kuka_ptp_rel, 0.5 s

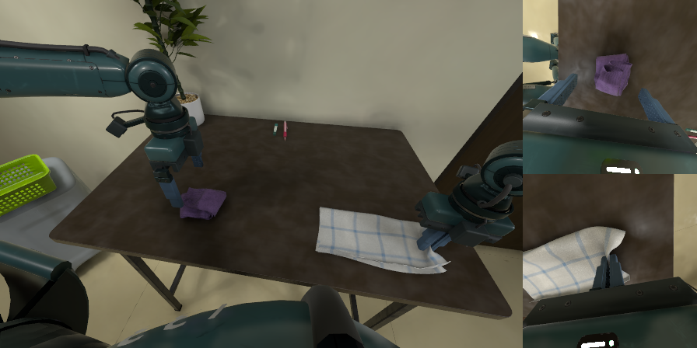R joints 99 61 -106 117 -88 79 56, 400 -249 764, 0 4 -100, -2 -100 -4, 3. L joints 127 60 -122 122 106 -81 -26, 374 251 846, -1 -1 -100, 99 15 -1, 110. Torso joints 223. Base. Camera 109 21 1156, 71 19 -68, 26 -97 0

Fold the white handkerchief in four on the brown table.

R: PTP_REL {A1 7.30, A2 -5.43, A3 3.72, A4 0.02, A5 6.86, A6 8.76, A7 4.82}
R: GRIP(0.0)
L: PTP_REL {A1 -0.11, A2 0.02, A3 -0.09, A4 0.12, A5 -0.19, A6 0.16, A7 0.10}
SET_torso({t1 1.4})
